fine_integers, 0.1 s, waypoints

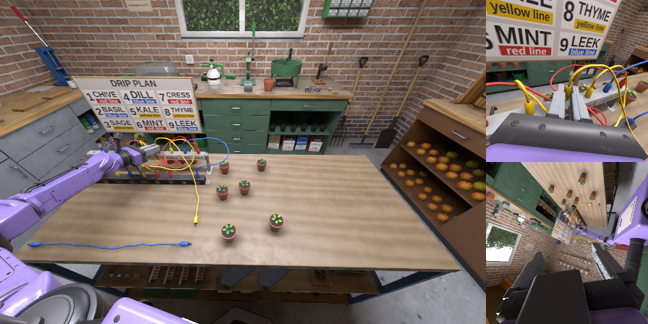R 310 -367 561, 37 78 -51, -89 14 -44, 94. L 607 574 153, 94 -24 -26, -24 -97 0, 14. Base. Head 15 42. Camera 131 22 610, 72 19 -67, 26 -97 0
31034,-36663,56077,-15616,14361,3556,9400,60704,57409,15285,23619,-2927,18123,1363,0,0,0,2634,7340

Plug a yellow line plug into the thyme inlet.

31020,-36663,56081,-15620,14360,3556,9400,60782,57535,15071,23616,-2922,18121,44,7,-1,-5,2576,7334
